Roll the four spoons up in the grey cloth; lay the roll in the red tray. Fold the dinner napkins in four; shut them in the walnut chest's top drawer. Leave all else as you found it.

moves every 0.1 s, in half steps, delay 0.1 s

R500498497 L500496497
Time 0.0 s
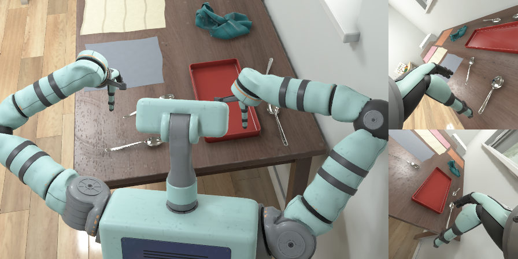C546 R520744494500600500514500599081t513490603i518589604m503590605e581692431 L430743514500600500487500401081t513510603i518411604m503411605e362725463

B501501496
B504504487
B507508474
B510512461
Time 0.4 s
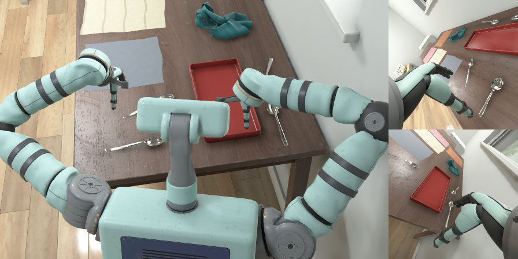C546 R522744494500600500516500599081t513490603i518589604m503590605e581692430 L433743516500600500484500401081t513510603i518411604m503411605e363725466

B514515450
B517517441
B518519434
B520520429
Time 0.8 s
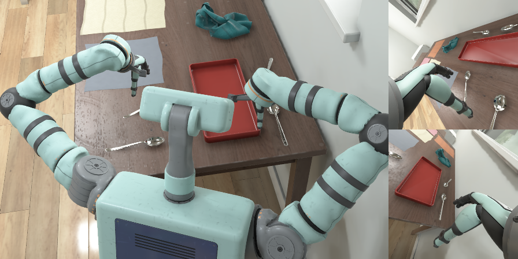C546 R534744493500600500532500595081t513490603i518589604m503590605e582692421 L449743530500600500468500405081t513510603i518411604m503411605e371725489

B521521426
B521521426
B520520429
B519519434
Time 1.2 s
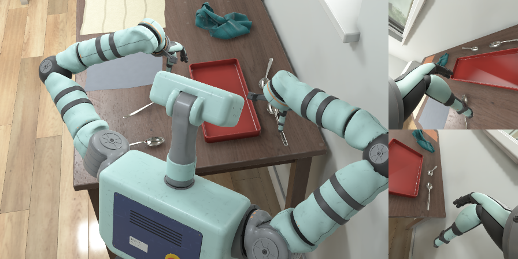C546 R550744488500600500552500585081t513490603i518589604m503590605e581692407 L475743543500600499448500415081t513510603i518411604m503411605e390725520

B517517440
B514515449
B510512460
B507508472
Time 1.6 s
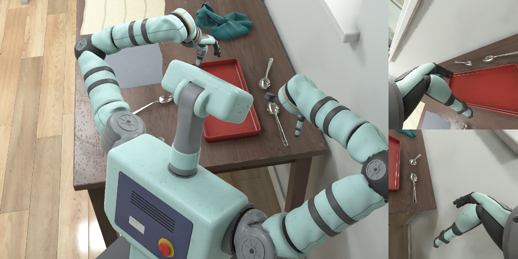C546 R561744482500600500566500575081t513490603i518589604m503590605e577692396 L497743549500600499434500425081t513510603i518411604m503411605e410725542

B504504485
hold
hold
R500496497
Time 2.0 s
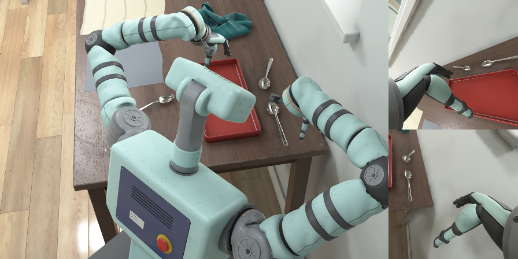C546 R563744480500600500569500572081t513490603i518589604m503590605e575692393 L502743549500600500431500428081t513510603i518411604m503411605e417725548

hold
hold
L504500502500504500500t500498501i500502501m500503500
L509502508503508500500t500492501i500508501m500508500
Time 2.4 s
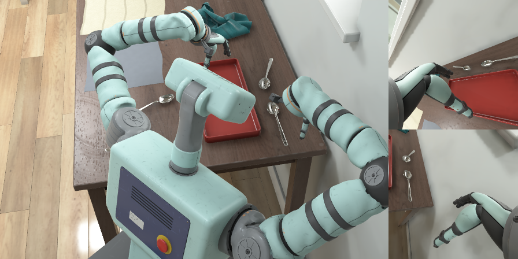C546 R563744480500600500569500572081t513490603i518589604m503590605e575692393 L502743549500600500431500428081t513510603i518411604m503411605e417725548

L515508516506512501500t500489501i500511501m500512500
L523512522506516501500t500488500i500512500m500512500
L531516529507522502500t500488500i500511500m500512500
L536520535508526501500t500488500i500511500m500512500
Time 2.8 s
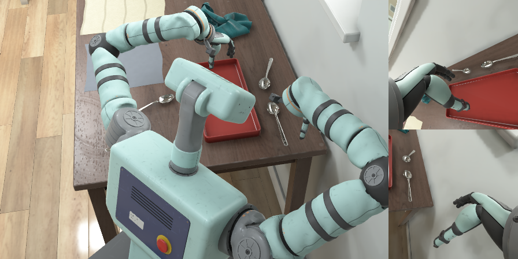C546 R563744480500600500569500572081t513490603i518589604m503590605e575692393 L506746554499600503423501436062t513498604i518424605m504423605e419729549

L537522537508528501500t500486500i500512500m500512500
L537520537510528502500t500496500i500504500m500505500
L537520537510528502500t500489499i500505499m500503499
L537522537508528501500t499500500i500503500m500502500
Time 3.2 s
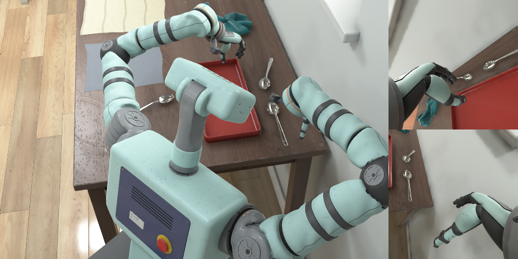C546 R563744480500600500569500572081t513490603i518589604m503590605e575692393 L515751563499600509411503454039t513487605i518435606m504435605e426736552

L537522537510528500500t500497500i500505500m500505500
L536522535511528501500t501492499i500506500m500503500
L536520535510528502500t502476493i500515496m500508498
L537520537510526502500t500497500i500503500m500502500
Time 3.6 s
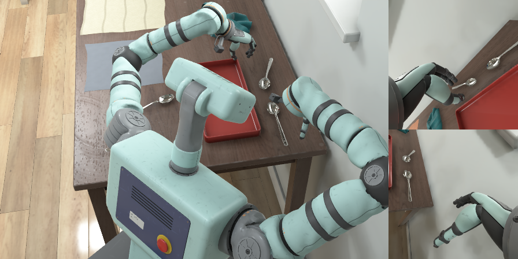C546 R563744480500600500569500572081t513490603i518589604m503590605e575692393 L523757572500599516403504475027t513480604i518441605m504439605e433744553

L537520537510526502500t499507502i500496501m500500501
L537520537508528501500t499513503
L537520537510528500500
L534520537511528501500
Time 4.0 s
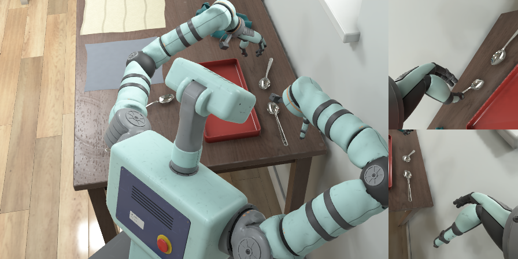C546 R563744480500600500569500572081t513490603i518589604m503590605e575692393 L532762581502598521400503496028t513480605i518440605m504440606e443750554

L534520537511528501500
L536522535510528502500
L535528534508524501500
L529536530508520501500
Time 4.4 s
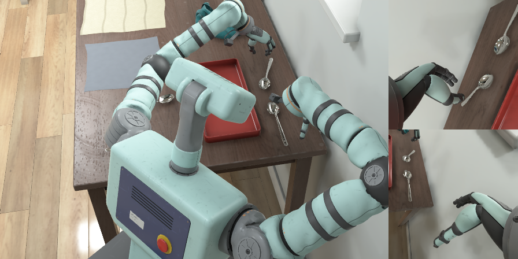C546 R563744480500600500569500572081t513490603i518589604m503590605e575692393 L540768590506596527401501517030t513482604i518440606m504440606e454753552

L523544525506516501500
L516552520506510501500
L511556514
L506552508
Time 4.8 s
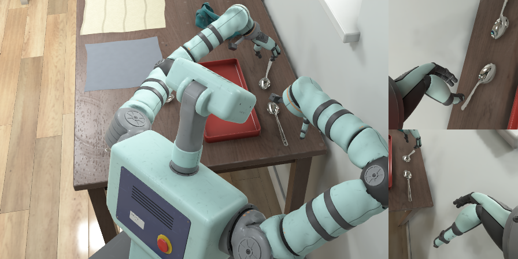C546 R563744480500600500569500572081t513490603i518589604m503590605e575692393 L545780596508595529404500527030t513482604i518440606m504440606e463755550

L504536505
L503522500
L499510498500500500500
hold
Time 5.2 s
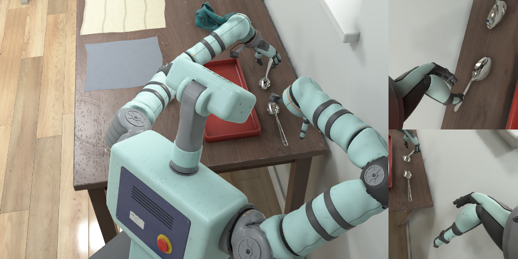C546 R563744480500600500569500572081t513490603i518589604m503590605e575692393 L546788597508595530404500527030t513482604i518440606m504440606e465759548

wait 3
L499494496
L498492494
hold
hold
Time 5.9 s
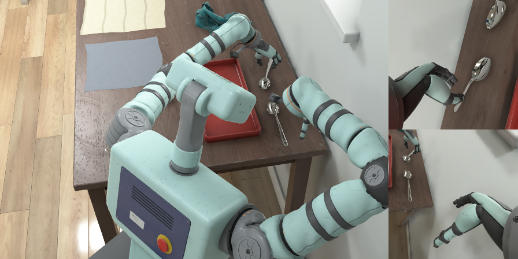C546 R563744480500600500569500572081t513490603i518589604m503590605e575692393 L546788597508595530404500527030t513482604i518440606m504440606e465759548

hold
L499498498
L499500498
L497504497
L497506497
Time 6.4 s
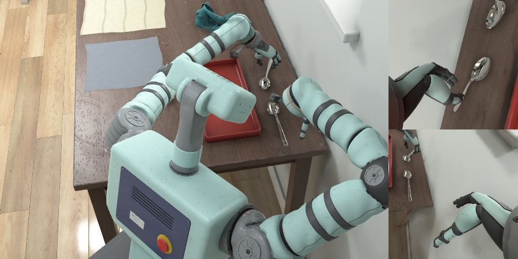C546 R563744480500600500569500572081t513490603i518589604m503590605e575692393 L546788597508595530404500527030t513482604i518440606m504440606e465759548

L497506497
L499506496
L499508496
L499508498
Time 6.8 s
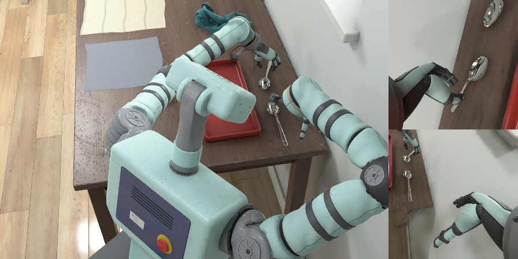C546 R563744480500600500569500572081t513490603i518589604m503590605e575692393 L546790597508595530404500527030t513482604i518440606m504440606e465760548

L499508498
L497506497
L497506497
L497506497
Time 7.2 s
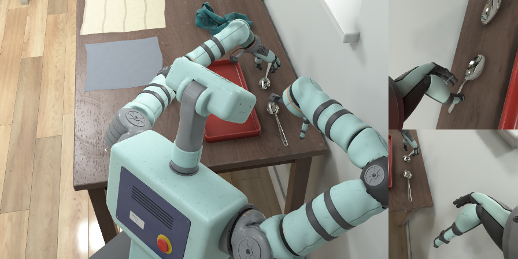C546 R563744480500600500569500572081t513490603i518589604m503590605e575692393 L546793597508595530404500527030t513482604i518440606m504440606e465762548

L499508496
L499508496
L499506498
L499506498
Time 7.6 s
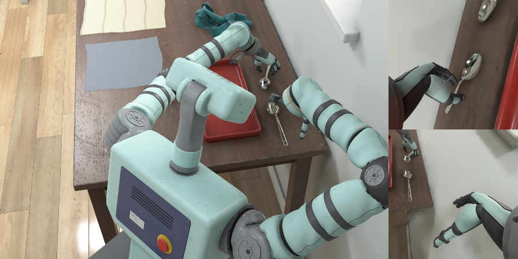C546 R563744480500600500569500572081t513490603i518589604m503590605e575692393 L546795597508595530404500527030t513482604i518440606m504440606e465763547

L497506497
L497508497
L497508497
L497496497
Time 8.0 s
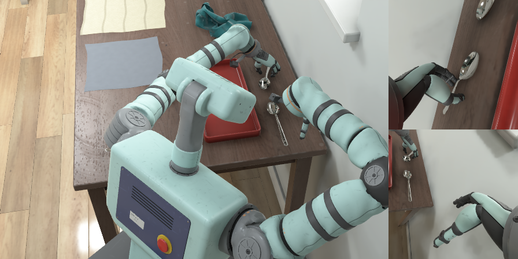C546 R563743480500600500569500572081t513490603i518589604m503590605e575692393 L546797597508595530404500527029t513482604i517440605m504440606e465764547

hold
hold
hold
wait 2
L499494498t500498500i500502500m500502500
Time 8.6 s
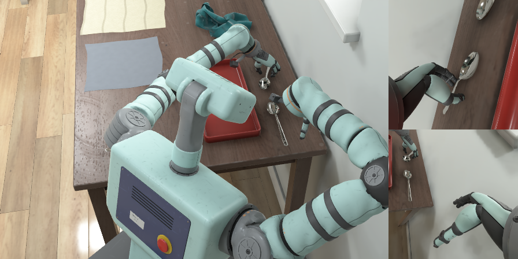C546 R563744480500600500569500572081t513490603i518589604m503590605e575692393 L546797597508595530404500527030t513482604i518440606m504440606e465764547

L497492500500502500500t500495500i500506500m500506500
Lt500495500
L497494497t500495500i500506500m500506500
Lt500496500i500506500m500506500
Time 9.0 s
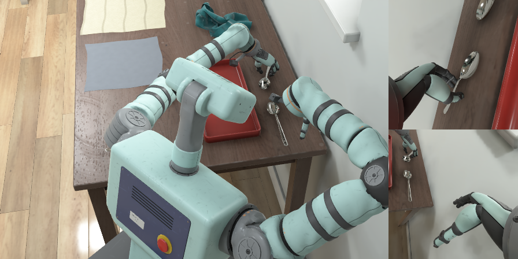C546 R563744480500600500569500572081t513490603i518589604m503590605e575692393 L546797597508595529404500528020t513478604i518445606m504445606e465763547

Lt500496500i500506500m500506500
Lt500496500i500506500m500506500
Lt500496500i500507500m500506500
Lt500496500i500507500m500506500
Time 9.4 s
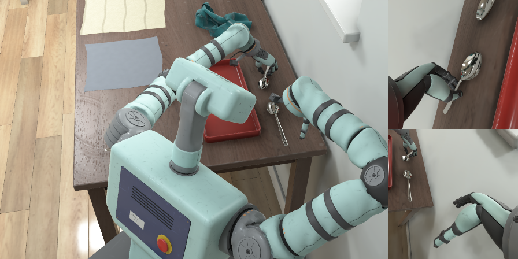C546 R563744480500600500569500572081t513490603i518589604m503590605e575692393 L546796597508595529404500528009t513473604i518451606m504452606e465763547

Lt500495500i500506499m500506499
Lt500499500i500503499m500502499
Lt500493498i500505498m500503498
Lt501487495i499508497m500504497
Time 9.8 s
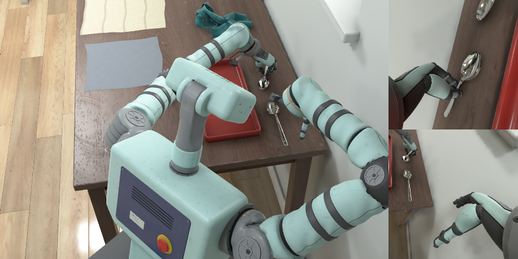C546 R563744480500600500569500572081t513490603i518589604m503590605e575692393 L546796597508595529404500528003t513472605i518457605m503456606e465763547

Lt501483493i499510495m500505497
Lt501489496i499506497m500504498
Li499506498
Lt501498499i499503499
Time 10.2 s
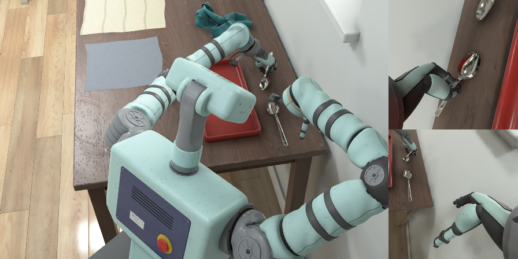C546 R563744480500600500569500572081t513490603i518589604m503590605e575692393 L546796597508595529404500528000t512466603i518459604m503459604e465763547

Lm500500501
Lt501497499i500505498
L499490498
L499482498t502494499m500501500
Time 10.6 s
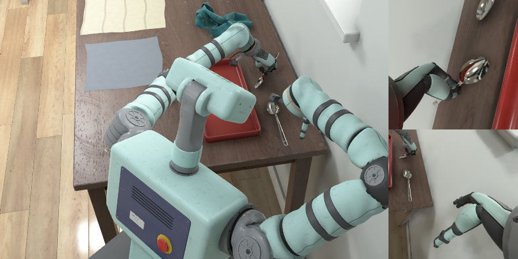C546 R563744480500600500569500572081t513490603i518589604m503590605e575692393 L546796597508595529404500528000t512469603i517462604m503459605e465763547

L497472497
L499462496
L499460496t502493498m500501499
L497462497i500503499
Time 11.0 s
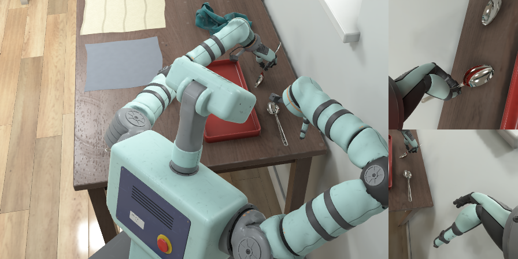C546 R563744480500600500569500572081t513490603i518589604m503590605e575692393 L546790597508595530404500528000t512468604i517462604m503460605e465761548

L497468497m500501500
L499478496t502492498
Li499504498m500502500
L499494498i499505498
